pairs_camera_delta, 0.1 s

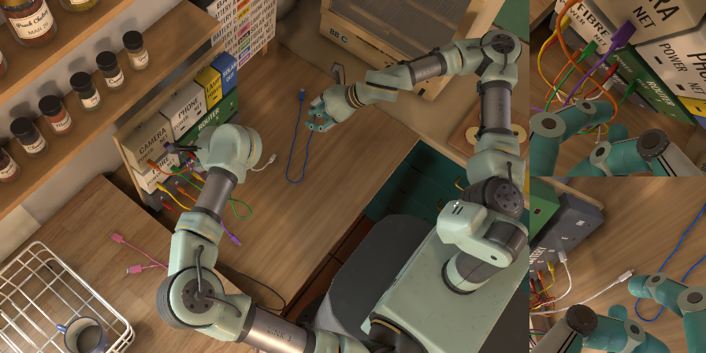R 117 -162 1365, -64 20 74, 73 47 51, 28, tips 0 29 102, 17 9 147, -16 9 147. L -135 -60 1159, -35 -3 94, -47 -86 -20, 21, tips 0 -28 100, 12 -7 147, -12 -6 147. Base. Camera 1333, 2 -45 -89

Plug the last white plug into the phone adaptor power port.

R: position x=+0 y=+0 z=+0 grip=+1 index index_x=+0 index_y=+0 index_z=+0 middle middle_x=+0 middle_y=+0 middle_z=+0 | L: position x=+45 y=+0 z=+6 rotation rx=-1.7 ry=+6.4 rz=+10.7 grip=-1 thumb thumb_x=+0 thumb_y=+0 thumb_z=+0 index index_x=+0 index_y=+0 index_z=+0 middle middle_x=+0 middle_y=+0 middle_z=-1 | base forward=+0 left=+0 turn_left=+0.0
